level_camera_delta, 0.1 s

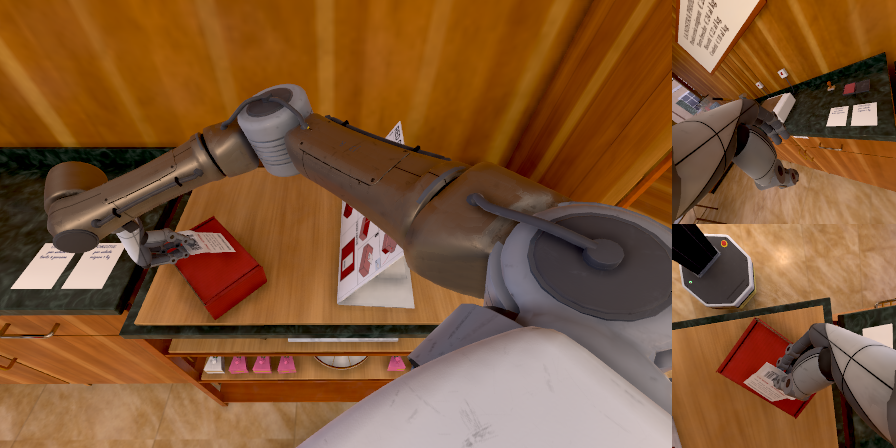R -326 546 410, 57 61 55, -44 79 -43, 0, tips 17 43 133, 25 55 135, 7 55 135, -11 51 131. L -665 325 48, -14 98 16, 66 21 -72, 50, tips 13 -18 134, 25 -84 135, 7 -84 135, -11 -84 131. Base. Head -38 49. Camera 725, 0 75 66, 100 0 0

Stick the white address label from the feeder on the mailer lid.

R502525497498500503500t495511496i499495498m500497499r500500500 L500500500500500500500t500500500i500501500m500500500r500500500 B500500500
